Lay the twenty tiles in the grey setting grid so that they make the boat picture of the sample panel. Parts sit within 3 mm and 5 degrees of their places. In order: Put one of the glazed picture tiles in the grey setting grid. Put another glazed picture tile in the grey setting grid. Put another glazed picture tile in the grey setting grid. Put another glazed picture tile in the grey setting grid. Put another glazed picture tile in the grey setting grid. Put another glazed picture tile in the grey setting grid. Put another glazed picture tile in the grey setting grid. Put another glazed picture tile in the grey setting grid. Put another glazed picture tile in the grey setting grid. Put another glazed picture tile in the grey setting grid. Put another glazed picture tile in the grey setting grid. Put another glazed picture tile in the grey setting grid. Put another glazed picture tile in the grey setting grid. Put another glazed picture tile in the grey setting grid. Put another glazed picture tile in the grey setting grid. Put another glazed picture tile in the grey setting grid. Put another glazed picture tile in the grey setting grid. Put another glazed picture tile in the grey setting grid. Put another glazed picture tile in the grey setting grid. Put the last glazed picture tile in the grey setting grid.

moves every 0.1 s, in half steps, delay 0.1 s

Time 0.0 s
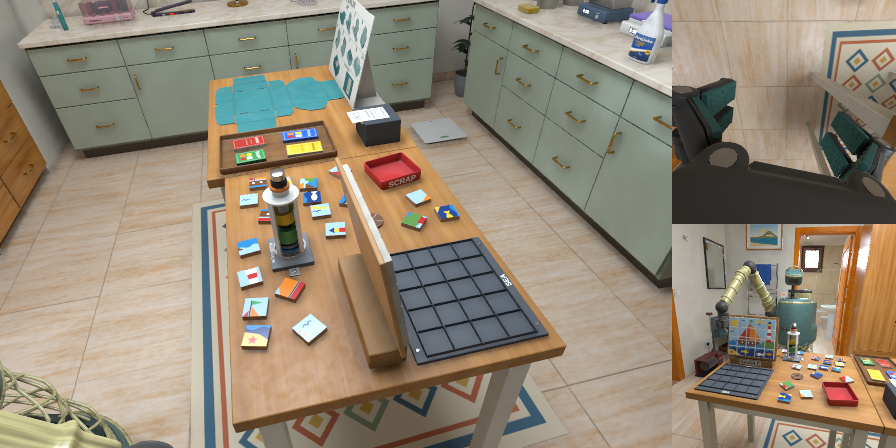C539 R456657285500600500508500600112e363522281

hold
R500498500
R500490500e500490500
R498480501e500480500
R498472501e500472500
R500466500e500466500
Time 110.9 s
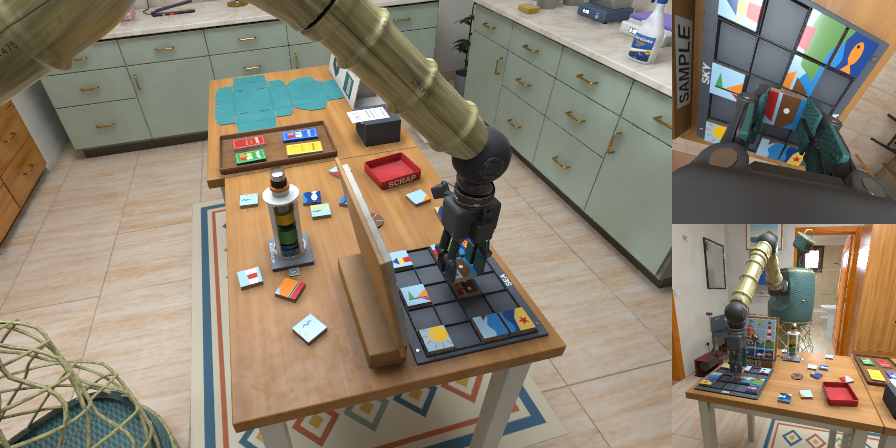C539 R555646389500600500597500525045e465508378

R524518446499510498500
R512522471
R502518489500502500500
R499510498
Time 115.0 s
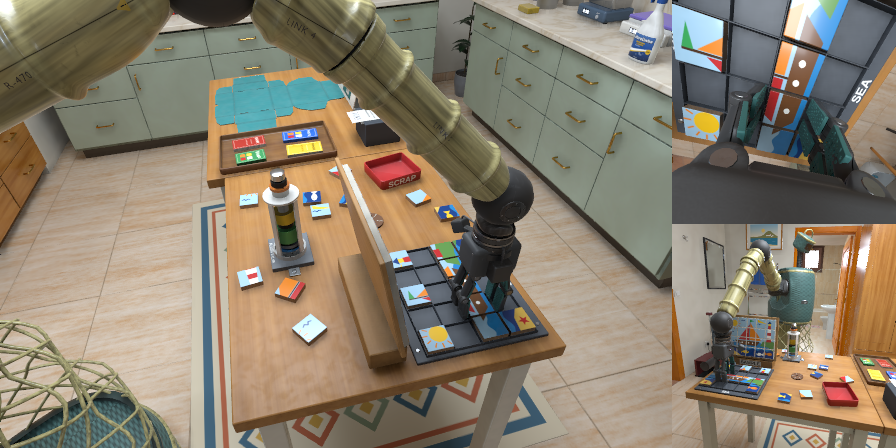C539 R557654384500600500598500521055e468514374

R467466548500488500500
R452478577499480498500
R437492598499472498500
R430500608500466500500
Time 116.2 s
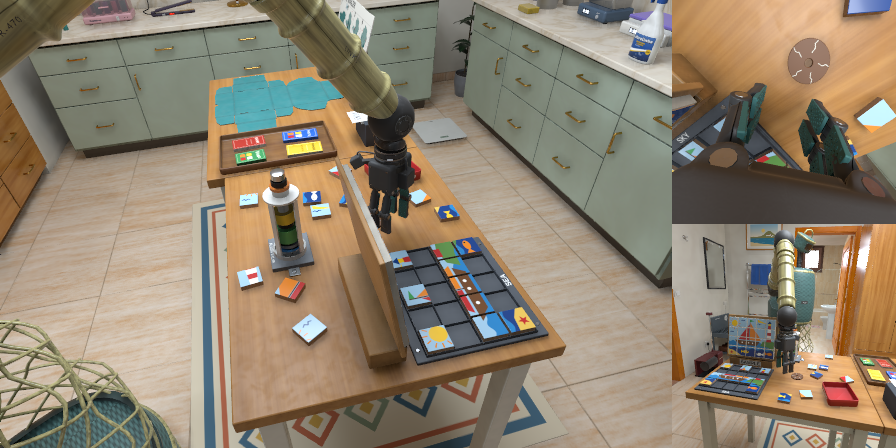C539 R518649445501600500556500583055e448502404

R432502604500466500500
R441506589500474500500
R453510571500482500500
R471514547501488502500
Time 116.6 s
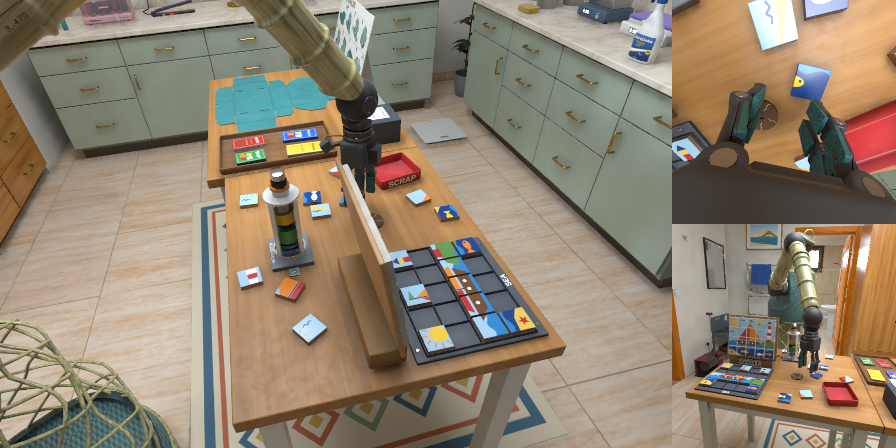C539 R504650466500600499536500593055e441504415

R483514528501494502500
R492508510
R497502502
hold
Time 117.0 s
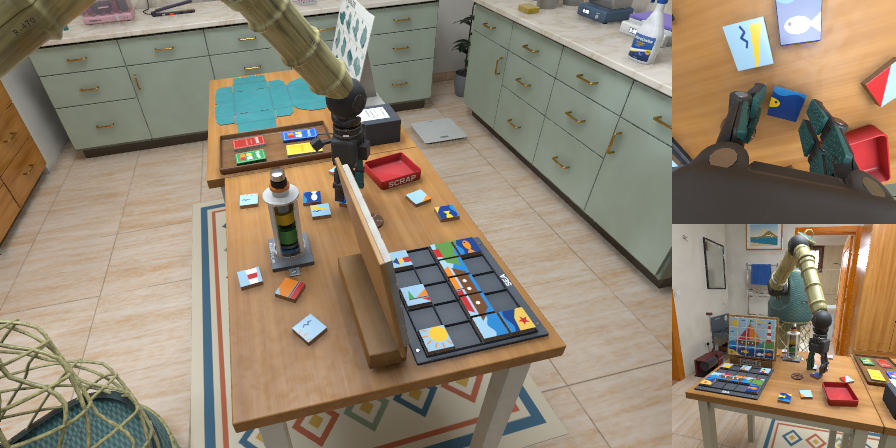C539 R501653471500600500532501595055e440506417

hold
hold
hold
hold
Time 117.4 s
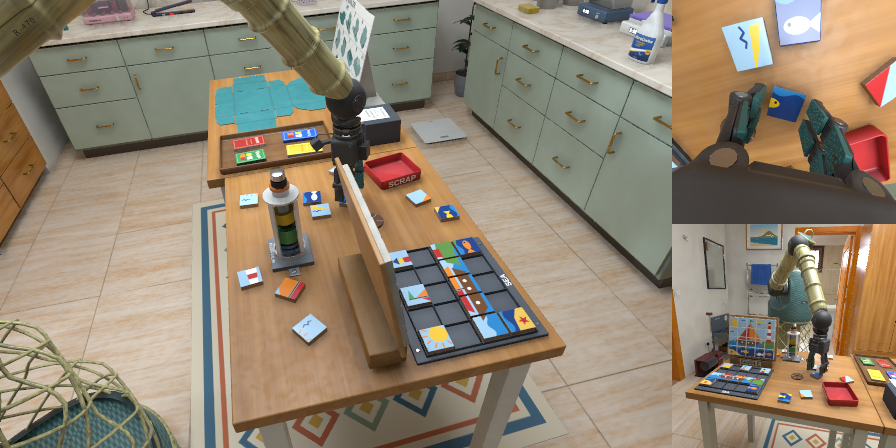C539 R501652471500600500532500595055e440506417

R502500499
hold
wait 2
R498506501500498500500
R499514503
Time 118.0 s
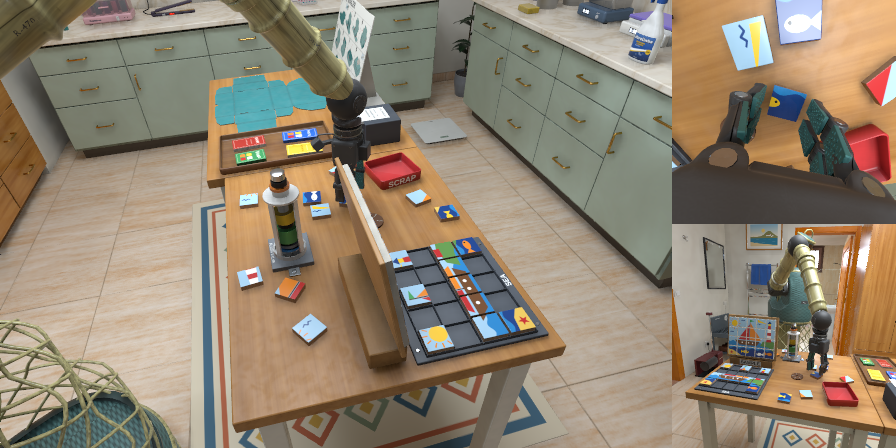C539 R501653471500600500532500595055e441506417

R499522503
R499522503
R500514500
R500506500
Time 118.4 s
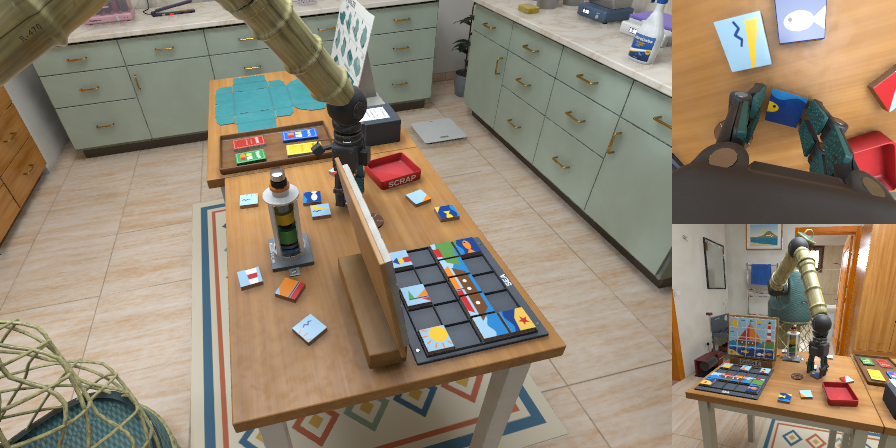C539 R501657471500600500531501595055e441509418

hold
R498502501
R500500500502500499475
R500500500
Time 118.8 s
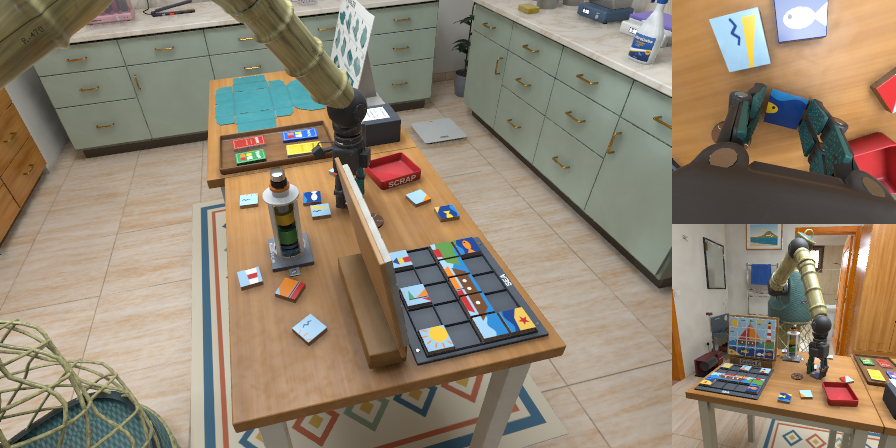C539 R501658471500600500531500595055e442510418

R499498498500500500500
hold
hold
hold
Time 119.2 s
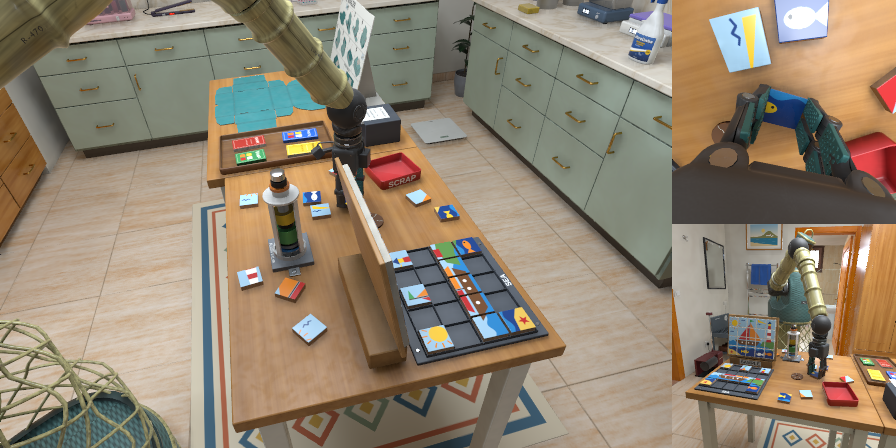C539 R501658471500600500531500595045e442509418

R500488500
R500472500
R507454493
R516446480500498500500
R535454458500494500500e519470456
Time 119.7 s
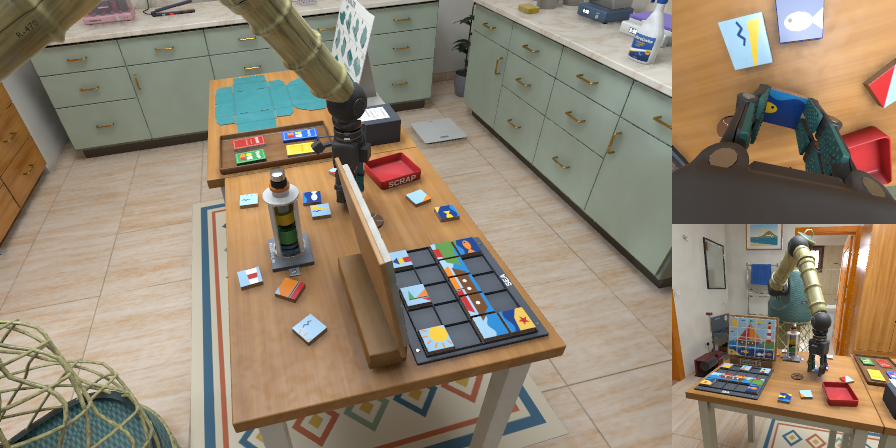C539 R502651470500600500531500595045e441504415

R555470438500490500500e537482443
R572486420498486501500e549496432
R579494413500482500500e552506430
R581498409500480500500e553512427
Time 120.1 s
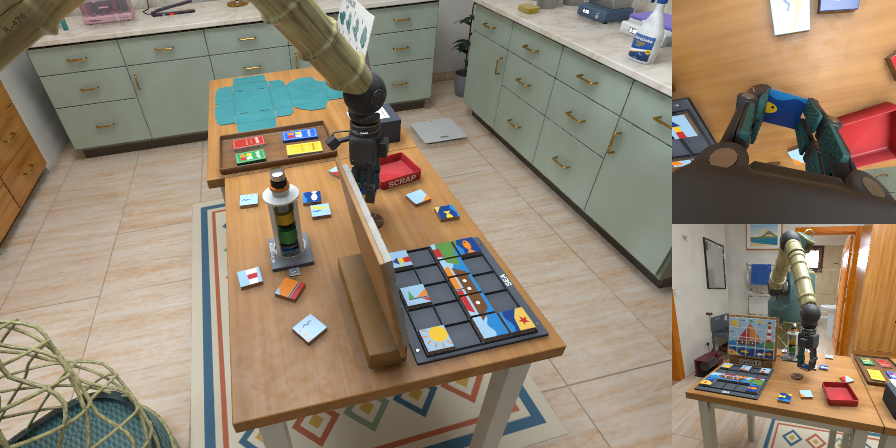C539 R517645453500600500521500598045e450502401

R581498409500478500500
R583498408499478498500
R581500409499478498500
R581500409500476500500
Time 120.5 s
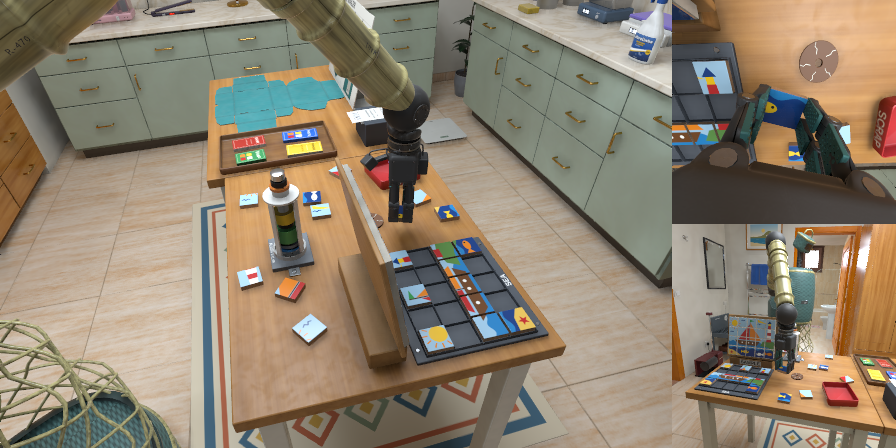C539 R533645436500600500506500600045e461506384

R581500409500476500500
R581500409499478498500
R580500410501480497500
R574498416500482500500e533538433
